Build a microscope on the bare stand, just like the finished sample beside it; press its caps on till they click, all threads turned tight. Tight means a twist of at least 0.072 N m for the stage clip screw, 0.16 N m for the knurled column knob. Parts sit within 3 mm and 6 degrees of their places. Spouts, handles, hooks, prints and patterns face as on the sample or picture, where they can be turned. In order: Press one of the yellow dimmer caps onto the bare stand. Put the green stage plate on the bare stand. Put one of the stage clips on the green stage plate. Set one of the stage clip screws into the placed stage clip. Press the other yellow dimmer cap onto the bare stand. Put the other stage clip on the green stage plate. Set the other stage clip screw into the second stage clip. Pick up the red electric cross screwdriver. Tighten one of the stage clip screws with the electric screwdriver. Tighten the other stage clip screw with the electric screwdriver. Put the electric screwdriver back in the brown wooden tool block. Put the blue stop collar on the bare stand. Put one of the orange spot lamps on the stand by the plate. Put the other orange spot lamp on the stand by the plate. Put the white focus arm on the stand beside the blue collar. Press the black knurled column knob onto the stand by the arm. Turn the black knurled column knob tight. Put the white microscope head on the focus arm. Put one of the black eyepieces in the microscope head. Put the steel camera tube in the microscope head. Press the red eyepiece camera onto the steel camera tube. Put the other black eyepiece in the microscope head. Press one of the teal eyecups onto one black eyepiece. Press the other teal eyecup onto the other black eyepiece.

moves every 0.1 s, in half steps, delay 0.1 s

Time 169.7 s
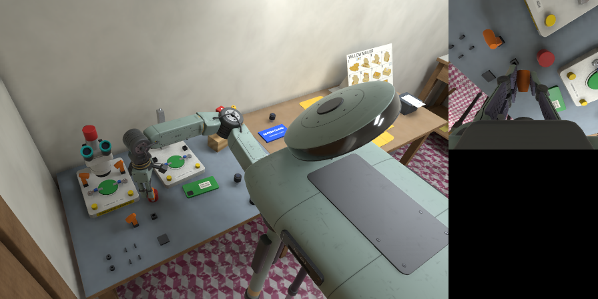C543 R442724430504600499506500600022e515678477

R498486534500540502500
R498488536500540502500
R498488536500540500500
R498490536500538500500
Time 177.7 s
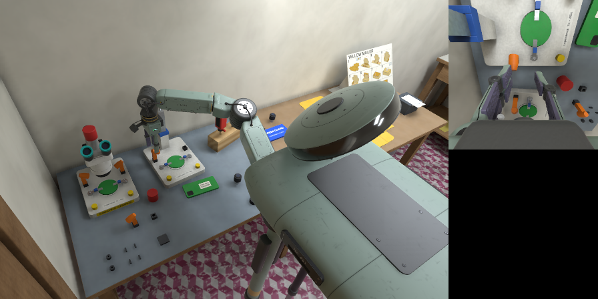C543 R438721485499600500555501417043e528668480

R493518384498504498500
R489518381e472508493
R487512381498504500500e464520494
R485508385e458514488
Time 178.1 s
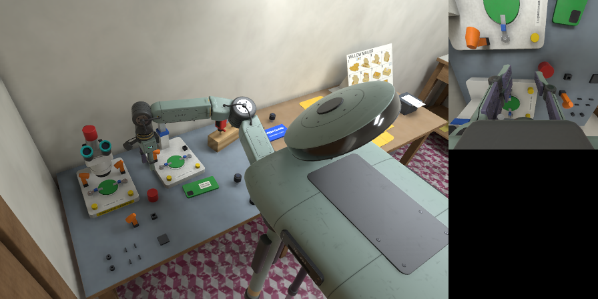C543 R437723461500600501553500415043e525666478

R481502381498502500500
R477498383500502500500
R475494385500504500500
R475492389
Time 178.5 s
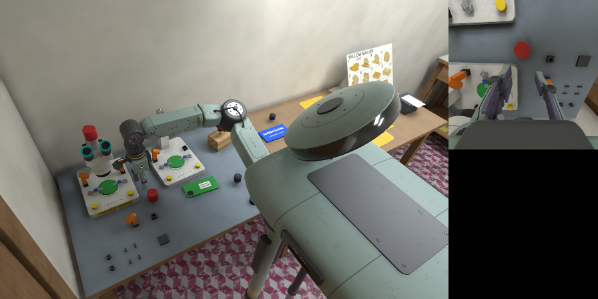C543 R433724433500600501551501414043e512666471

R473498393498502500500
R472510407498502500500
R481526439
R491536470
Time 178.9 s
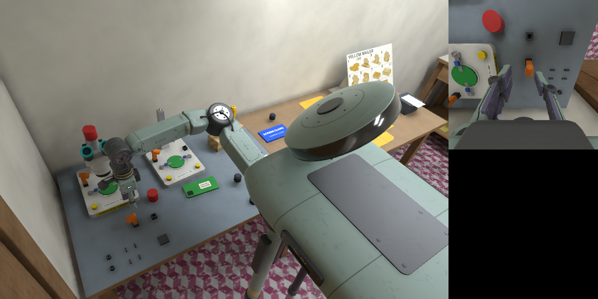C543 R428724414500600500550500413043e503665464

R498526492
hold
hold
hold
